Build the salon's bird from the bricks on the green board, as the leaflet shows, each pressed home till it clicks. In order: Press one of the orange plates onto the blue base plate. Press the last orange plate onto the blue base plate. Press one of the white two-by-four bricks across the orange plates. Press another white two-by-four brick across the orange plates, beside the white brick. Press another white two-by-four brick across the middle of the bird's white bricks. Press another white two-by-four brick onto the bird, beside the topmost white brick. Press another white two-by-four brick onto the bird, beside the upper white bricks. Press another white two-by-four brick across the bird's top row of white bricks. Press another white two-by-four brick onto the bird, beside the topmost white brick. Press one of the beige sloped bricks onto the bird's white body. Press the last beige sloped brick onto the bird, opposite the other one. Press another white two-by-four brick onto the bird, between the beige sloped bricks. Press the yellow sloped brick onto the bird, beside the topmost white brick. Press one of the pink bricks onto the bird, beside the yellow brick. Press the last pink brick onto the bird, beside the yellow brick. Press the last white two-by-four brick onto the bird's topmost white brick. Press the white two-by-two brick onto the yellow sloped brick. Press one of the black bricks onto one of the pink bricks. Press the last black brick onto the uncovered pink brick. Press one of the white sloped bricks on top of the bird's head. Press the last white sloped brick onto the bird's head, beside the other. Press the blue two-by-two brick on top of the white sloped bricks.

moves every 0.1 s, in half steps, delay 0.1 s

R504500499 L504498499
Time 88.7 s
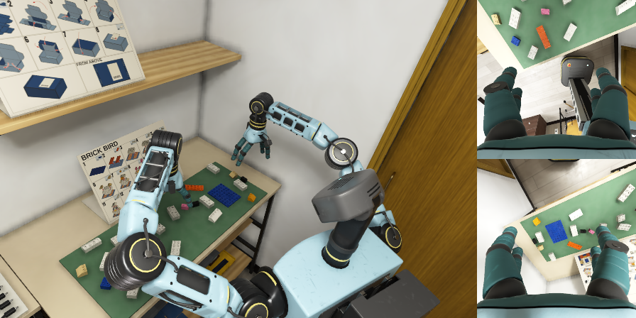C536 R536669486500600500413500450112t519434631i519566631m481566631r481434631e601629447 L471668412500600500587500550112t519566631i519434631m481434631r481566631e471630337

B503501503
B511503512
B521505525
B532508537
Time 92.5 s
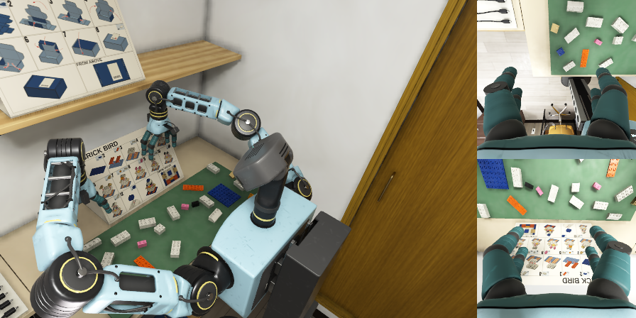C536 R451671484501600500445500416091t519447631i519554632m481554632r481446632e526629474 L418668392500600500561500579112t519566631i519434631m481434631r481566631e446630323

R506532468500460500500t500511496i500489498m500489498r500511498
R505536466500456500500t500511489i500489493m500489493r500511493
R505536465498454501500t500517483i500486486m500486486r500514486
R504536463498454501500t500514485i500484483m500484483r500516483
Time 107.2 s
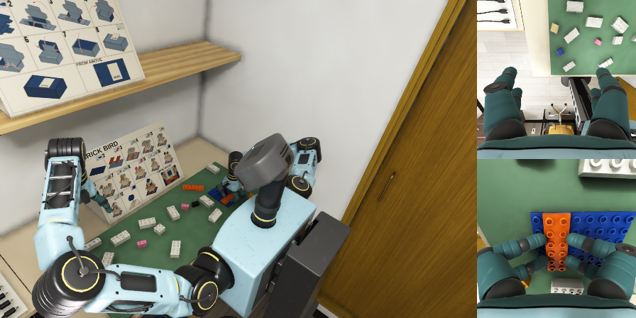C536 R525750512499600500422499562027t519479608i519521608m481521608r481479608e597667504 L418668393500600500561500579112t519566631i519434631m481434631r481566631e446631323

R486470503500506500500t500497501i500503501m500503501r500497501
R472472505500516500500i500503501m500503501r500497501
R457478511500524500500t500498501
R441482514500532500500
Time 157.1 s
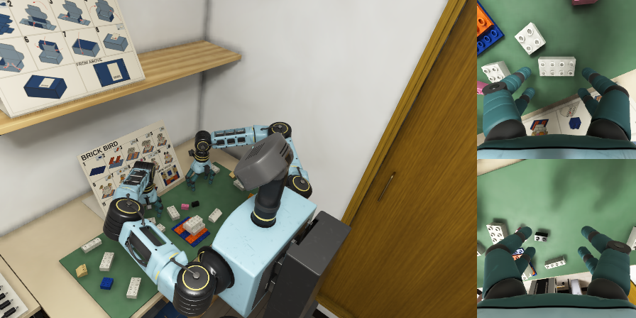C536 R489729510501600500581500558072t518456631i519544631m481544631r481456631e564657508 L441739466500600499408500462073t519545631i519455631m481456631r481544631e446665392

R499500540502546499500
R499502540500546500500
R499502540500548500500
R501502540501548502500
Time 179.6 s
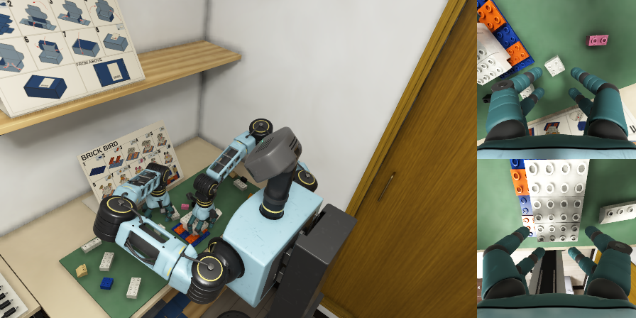C536 R499736454502600500562499578082t518453631i519551631m481535631r481465631e546654507 L456734460500600499409500458040t518528631i519472631m481472631r481528631e447658389

R508468518500512500500i500494500m500507500r500493500 L542520579503480501500e552522577
R517478532500522500500 L536518568503482501500
R525484547500532500500i500498500 L530516557503486501500
R529490560500538500500e565494524 L523512543503490501500
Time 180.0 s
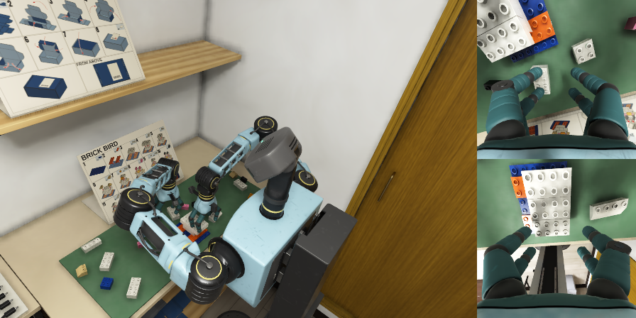C536 R500730458502600500569499573074t519456631i519545631m481544631r481456631e553653510 L462737474500600499415500448040t518528631i519472631m481472631r481528631e455662402

R534496569500542500500 L516506528502494499500
R536500572500546500500 L509504514502496499500
R536502572502546499500 L504500505
R535504570502546499500
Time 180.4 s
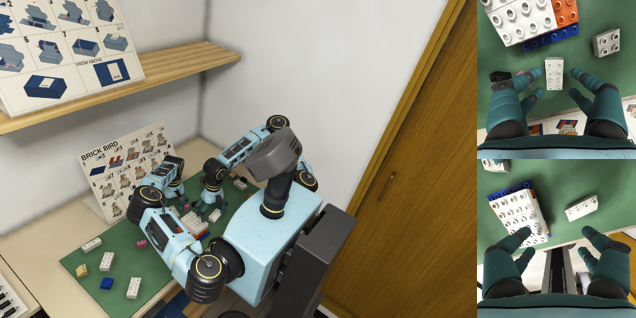C536 R506730471501600499585500552073t519456631i519545631m481544631r481456631e567653514 L465739479500600500417500444040t518528631i519472631m481472631r481528631e458664405

R533506571502546499500
R536508572502548499500
R536508572502546499500
R536508572502546499500
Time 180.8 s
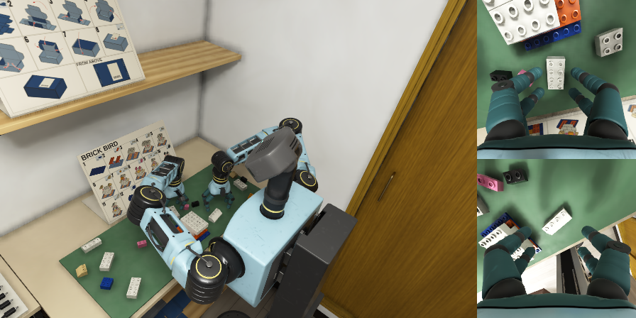C536 R512731484501600499597500526073t519456631i519545631m481544631r481456631e580656515 L465739479500600500417500444040t518528631i519472631m481472631r481528631e458664405

R535508570502546499500e560510496
R535508570502546499500
R535510570502546499500
R534510573502546499500
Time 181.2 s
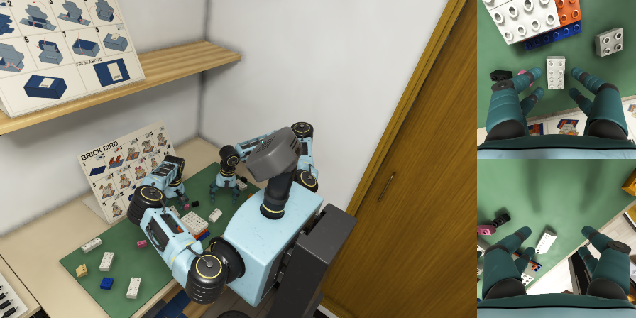C536 R518733497500600499600500498073t519456631i519545631m481544631r481456631e591659514 L465739479500600500417500444040t518528631i519472631m481472631r481528631e458664405

R534510573502546499500
R536512572502546499500
R536512572502546499500
R536512572502546499500
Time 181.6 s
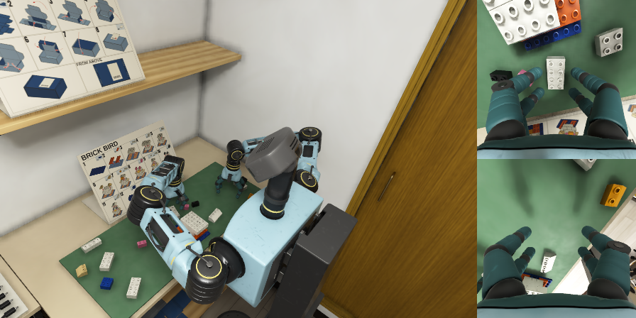C536 R524735510500600499595500470073t519456631i519545631m481544631r481456631e600662513 L465739479500600500417500444040t518528631i519472631m481472631r481528631e458664405

R536512572502546499500
R534512569502546499500
R530510562502542499500
R525508553502536499500
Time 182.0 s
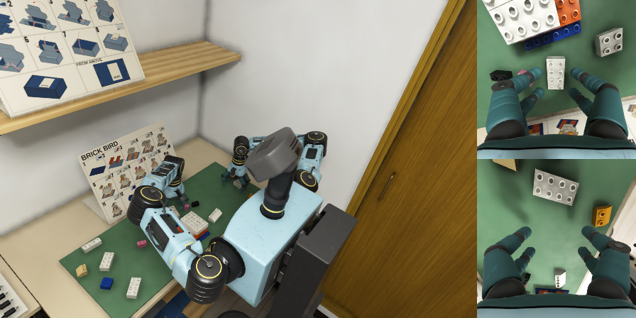C536 R530737523500600499583500444073t519456631i519545631m481544631r481456631e604665511 L465739479500600500417500444040t518528631i519472631m481472631r481528631e458664405

R521506543502528499500
R516504533502522499500
R512502521502514499500
R506500511502508499500
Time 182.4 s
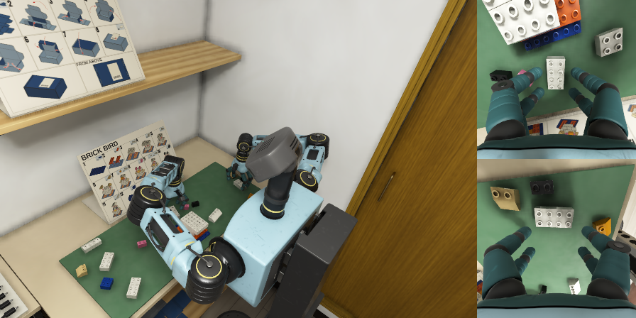C536 R534739531500600499572499431073t519456631i519545631m481544631r481456631e606665510 L465739479500600500417500444040t518528631i519472631m481472631r481528631e458664405

hold
hold
hold
hold
hold
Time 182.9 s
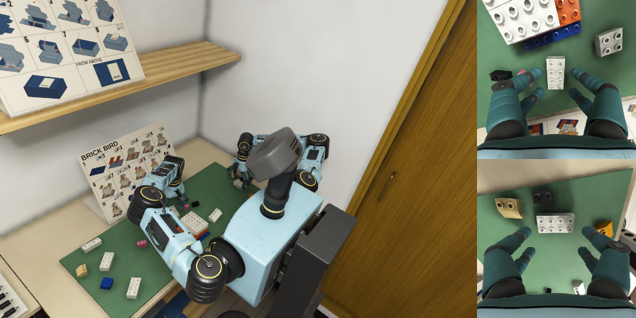C536 R534739532500600500571500429073t519456631i519545631m481544631r481456631e606666510 L465739479500600500417500444040t518528631i519472631m481472631r481528631e458664405

hold
hold
R501498496
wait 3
L502508499
L502516499
L502528499
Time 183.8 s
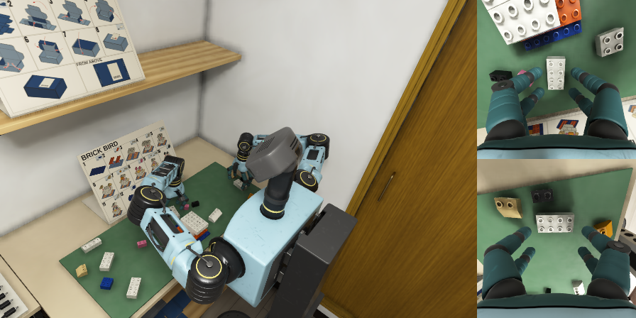C536 R534739532500600500571500429073t519456631i519545631m481544631r481456631e606666510 L465740479500600500417500444040t518528631i519472631m481472631r481528631e459665405

L501534497
L501530497
L499522498t500495500i500505500m500505500r500495500
L501514497
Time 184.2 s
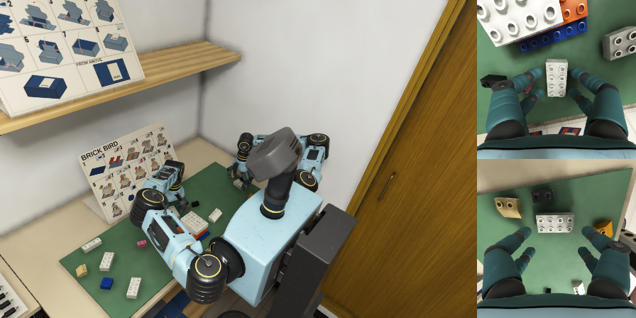C536 R534739532500600500571500429073t519456631i519545631m481544631r481456631e606666510 L465745480500600500417500444038t518527631i519473631m481473631r481527631e459668406

L501508496t500495500i500505500m500505500r500495500
Lt500495500i500505500m500505500r500495500
L499500496500498500500t500495500i500504500m500504500r500495500
Lt500495498i500507498m500508497r500493498
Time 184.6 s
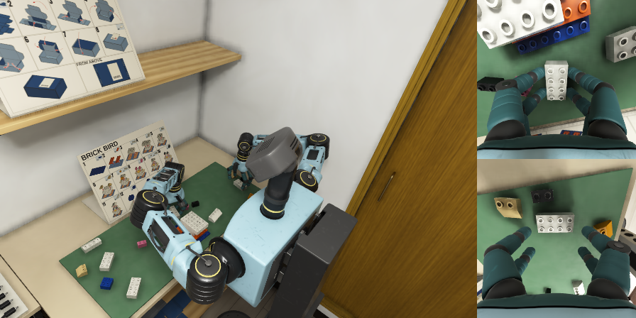C536 R534739532500600500571500429073t519456631i519545631m481544631r481456631e606666510 L465746479500600500417500444029t518522631i519477631m481477632r481522631e459669406

Lt500486494i500522491m500523490r500479491
L501500497t500478490i500535483m500535482r500467483
L501498497t500477489i500536481m500536480r500465481
L501488497t500477490i500537480m500537480r500465481
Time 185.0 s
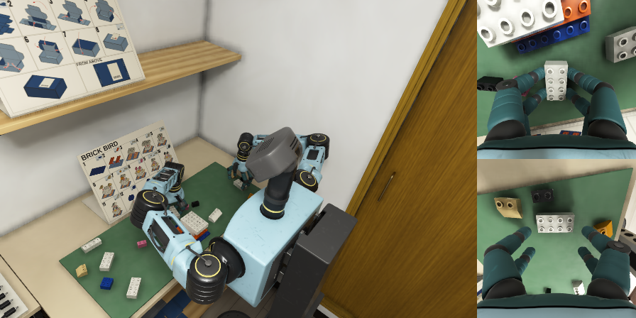C536 R534739532500600500571500429073t519456631i519545631m481544631r481456631e606666510 L465747480500600500418500443025t518520630i519479630m481479631r481520630e460669406

L501476497
L501460497t500477490
L501448497e499468498
L501438496
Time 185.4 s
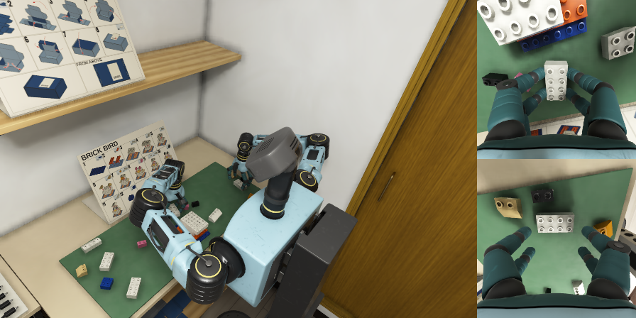C536 R534739532500600500571500429073t519456631i519545631m481544631r481456631e606666510 L466741480500600500418500443025t518520630i519479630m481479631r481520630e459666405

L499436496
L501442497
L504450494
L519462487500494500500
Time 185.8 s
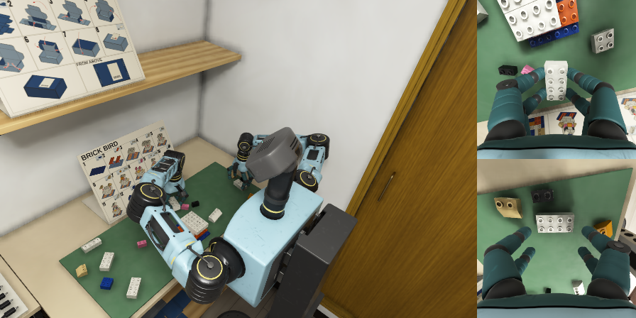C536 R534739532500600500571500429073t519456631i519545631m481544631r481456631e606666510 L466731479500600500418500443025t518520630i519479630m481479631r481520630e458660404

L536472477500488500500
L562484464500480500500
L581496453500474500500e494470487
L588504448500470500500
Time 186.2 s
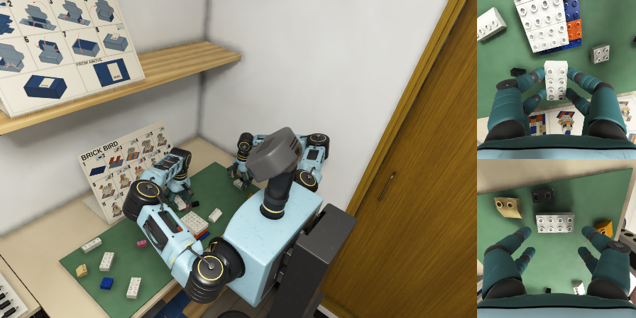C536 R534739532500600500571500429073t519456631i519545631m481544631r481456631e606666510 L475727475500600501424500435025t518520630i519479630m481479631r481520630e456655401

L586510449498472501500
L575512455497476499500
L562512464499480498500
L544510474499486498500
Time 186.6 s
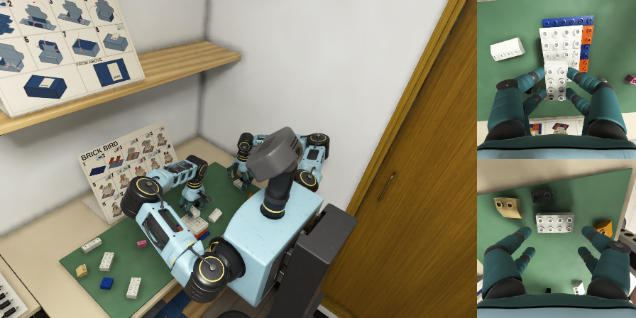C536 R534739532500600500571500429073t519456631i519545631m481544631r481456631e606665510 L488729467499600500435500424025t518520630i519479630m481479631r481520630e456652401

L528506482499490498500
L515502488
hold
hold
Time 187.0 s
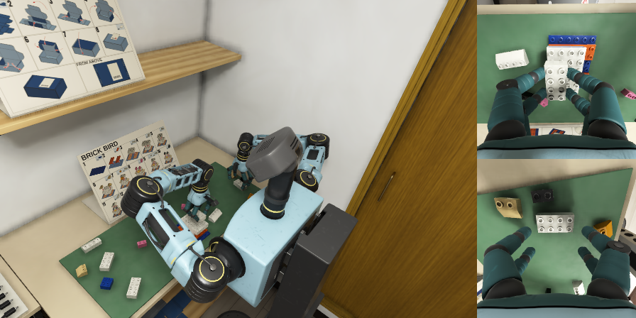C536 R534739532500600500571500429073t519456631i519545631m481544631r481456631e606665510 L492730465500600500438500421025t518520630i519479630m481479631r481520630e457652401

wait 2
L499504496502502499500
L499508496504502499500
L499510496
L499510498
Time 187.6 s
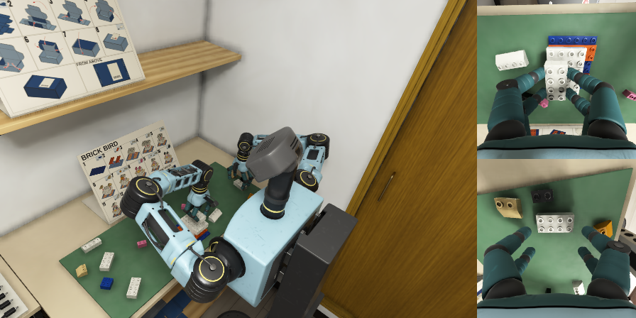C536 R534739532500600500571500429073t519456631i519545631m481544631r481456631e606665510 L492731465501600501437501422025t518520630i519479630m481479631r481520630e456653400

L499508498
L501508497
L501512497
L501516496
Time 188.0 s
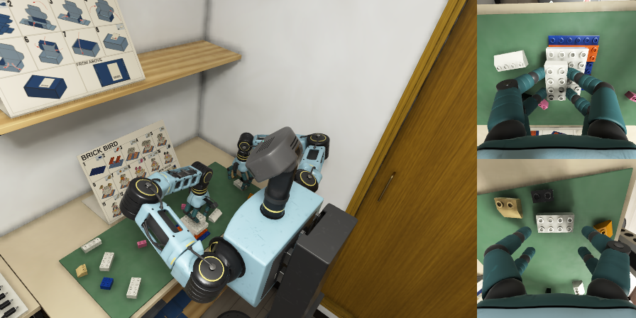C536 R534739532500600500571500429073t519456631i519545631m481544631r481456631e606665510 L492733465501600501437501422025t518520630i519479630m481479631r481520630e456654401

L501520496e505506507
L501524497
L501526497
L501524497
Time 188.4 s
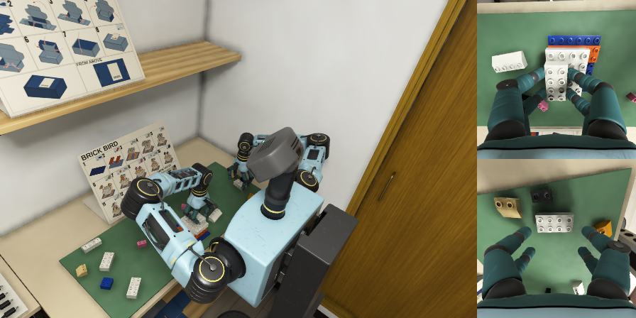C536 R535739532500600500571500429073t519456631i519545631m481544631r481456631e605665511 L492734465501600502438502422024t518520630i519479630m481479630r481520630e456654401

hold
hold
R498500501 L501514497
L501504496
L501502496
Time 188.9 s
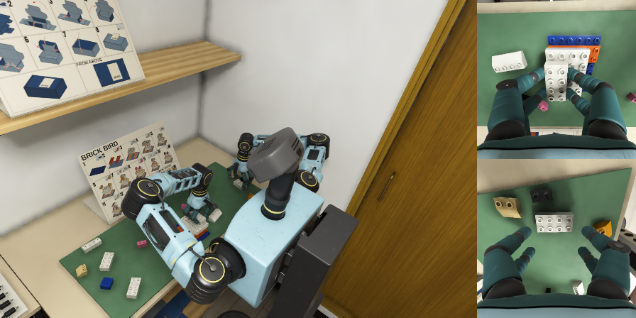C536 R534739532500600500571500429073t519456631i519545631m481544631r481456631e605665511 L492734465500600501437501422024t518520630i519479630m481479630r481520630e456654401

L501502496
hold
hold
hold
R499506498 L501500497t500482493i500529487m500529486r500472487
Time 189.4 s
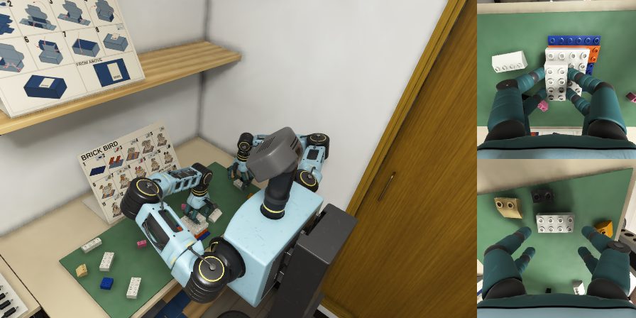C536 R534739532500600500571500429073t519456631i519545631m481544631r481456631e605665510 L492734465501600501437501422025t518520630i519479630m481479630r481520630e456654401

R500514500 L501498497t500494498i500510497m500511497r500490497
R500526500 Lt500501500i500499500m500499500r500501500
R499530498 L501496497t500503500i500497500m500497500r500503500
R499528498 L501488497t500503500i500496500m500496500r500503500
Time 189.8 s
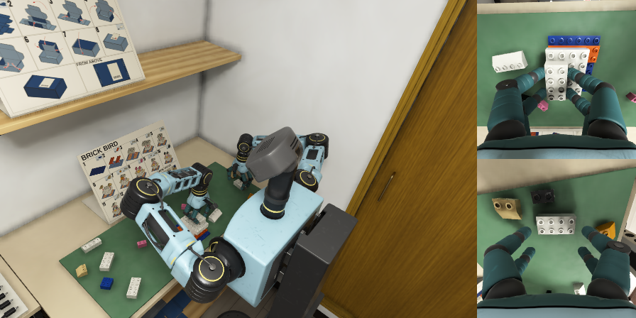C536 R534742532500600500571500429073t519456631i519545631m481544631r481456631e604666511 L492734465501600501437501422028t518522630i519477631m481477631r481522630e456654401

R501522497t500507500i500494500m500493500r500506500 L501478497
R501514497t500513500i500488500m500487500r500512500 L499468496i500499500
Rt500513500i500488500m500487500r500512500 L495462493t500503500i500498500m500498500r500503500
R501502497i500498500m500488500r500512500 L482466485500494500500t500503501m500498500r500503500
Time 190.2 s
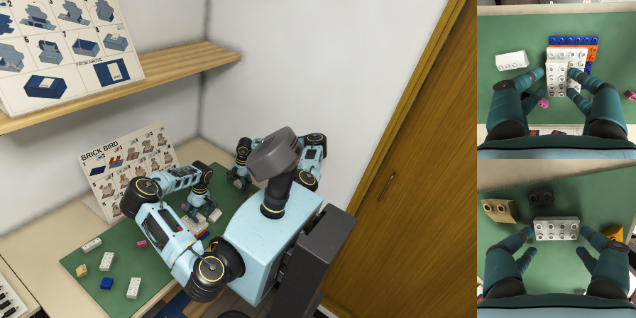C536 R534746532500600500571500429060t519463631i519539631m481536631r481463631e603666511 L492730465501600501437501422034t518524630i519474631m481474631r481524630e456651400

Rt500501500m500496500r500504500 L466474474500486500500t500503501i500498500m500498500r500503500e481480471
Rt500511498i500482497m500487497r500513497 L441484457500476500500e468480452
Rt500521495i500466492m500474491r500527491 L419490443500470500500t500501500m500499500e458484434
Rt500529492i500456486m500465485r500535485 L405498433500464500500t500501500e453490421
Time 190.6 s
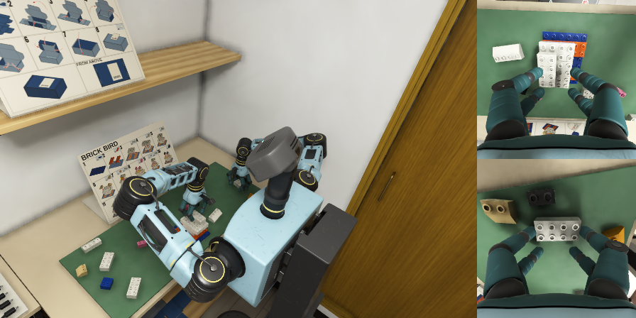C536 R534746532500600500571500429059t519464631i519539631m481524630r481475630e603666511 L485726460501600502445502416039t518527631i519472631m481472631r481527631e450648392

Rm500475488r500525488 L396504426498460501500e455494414
Rt500532491i500453483m500485493r500514493 L393510425498458501500e459500413
Rm500488494 L391512424498458501500e465502413
L391514424498458501500e470508413
